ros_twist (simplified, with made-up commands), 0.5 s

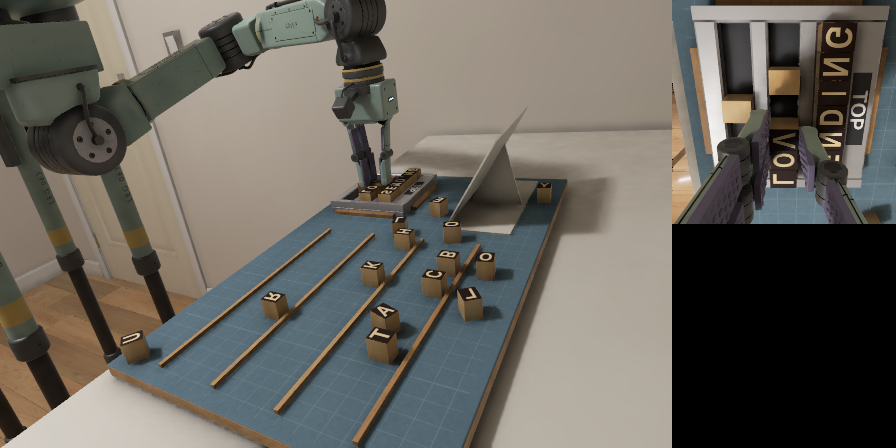R 656 180 67, 0 1 -100, 98 -18 0, 21. Base. Camera 893 -507 295, -40 83 -39, 92 36 -16

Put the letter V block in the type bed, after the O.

twist: {linear: {x: 0.000, y: 0.000, z: 0.000}, angular: {x: 0.00, y: 0.00, z: 0.00}}
gripper: {position: 0.036}
cmd_vel: {linear: {x: 0.000, y: 0.000}, angular: {z: 0.000}}
